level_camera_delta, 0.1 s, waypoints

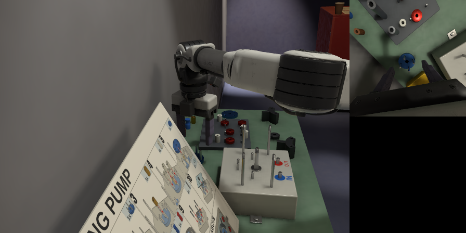R 35 426 830, 1 100 -1, 83 -1 -55, 72. Base. Camera 1348, -2 40 92, 100 5 0

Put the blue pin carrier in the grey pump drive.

R497502500500499501500 B500500500
